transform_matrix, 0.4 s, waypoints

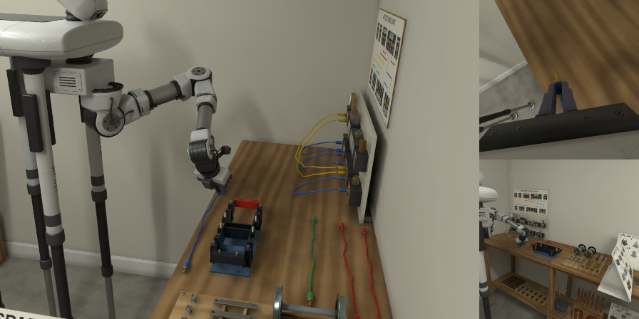R 625 40 51, 20 54 -82, 94 -34 0, 12. Base. Camera 892 -1310 717, -14 92 -37, 98 17 4
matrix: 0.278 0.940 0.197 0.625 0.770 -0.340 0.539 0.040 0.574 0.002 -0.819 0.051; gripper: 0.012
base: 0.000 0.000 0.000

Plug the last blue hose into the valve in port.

matrix: 0.551 0.742 0.382 0.683 0.608 -0.670 0.425 0.152 0.572 -0.002 -0.821 0.139; gripper: 0.000
